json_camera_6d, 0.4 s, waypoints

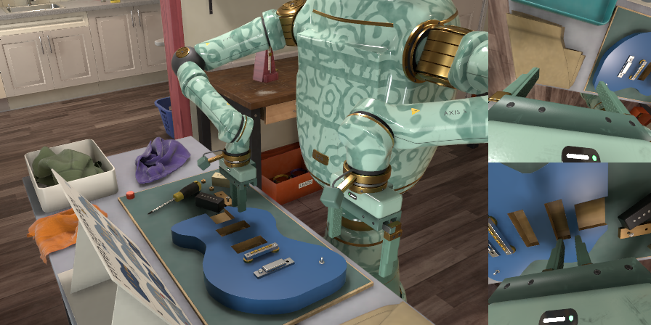R -14 107 1200, 3 90 43, -50 -36 78, 21. L 187 139 763, 3 89 45, -50 -38 78, 110. Base. Camera 733, -3 -90 -44
{"right": {"position": [-0.014, 0.107, 1.200], "rotation": [-0.863, 0.243, -0.442, -0.503, -0.362, 0.785], "gripper": 0.021}, "left": {"position": [0.187, 0.139, 0.763], "rotation": [-0.865, 0.248, -0.437, -0.501, -0.376, 0.779], "gripper": 0.110}, "base": [0.000, 0.000, 0.000]}

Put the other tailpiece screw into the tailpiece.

{"right": {"position": [-0.047, 0.056, 1.348], "rotation": [-0.863, 0.246, -0.441, -0.504, -0.366, 0.782], "gripper": 0.021}, "left": {"position": [0.187, 0.139, 0.763], "rotation": [-0.865, 0.248, -0.437, -0.501, -0.375, 0.780], "gripper": 0.110}, "base": [0.000, 0.000, 0.000]}
